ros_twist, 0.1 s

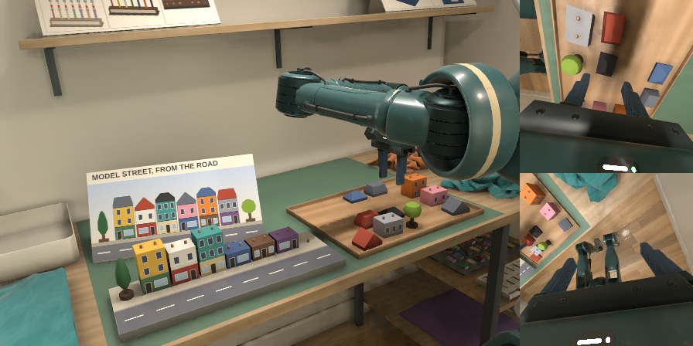R 347 -262 1098, 1 12 -99, -12 -99 -12, 110. L 425 140 898, 0 1 -100, 97 25 0, 55. Base. Camera -556 619 1290, 94 -13 -32, -16 -98 -7

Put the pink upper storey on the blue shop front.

right_twist: {linear: {x: 0.000, y: 0.000, z: 0.000}, angular: {x: 0.00, y: 0.00, z: 0.00}}
right_gripper: {position: 0.110}
left_twist: {linear: {x: 0.077, y: -0.231, z: -0.020}, angular: {x: 0.00, y: 0.00, z: 0.00}}
left_gripper: {position: 0.055}
cmd_vel: {linear: {x: 0.000, y: 0.000}, angular: {z: 0.00}}
